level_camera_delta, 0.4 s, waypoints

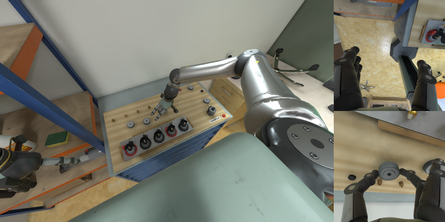R -19 637 468, -21 97 14, -71 -5 -70, 45, tips 0 -33 145, 23 95 136, 0 30 146, -23 93 136. L -408 445 55, 0 100 0, 90 0 43, 126, tips 0 76 145, 23 -74 147, 0 -74 147, -23 -74 147. Base. Camera 1550, 0 81 58, 100 0 0

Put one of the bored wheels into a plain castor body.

R561455445500519500486t500504499i500497502m500494499r500496503 L501500500500500500500 B500500500
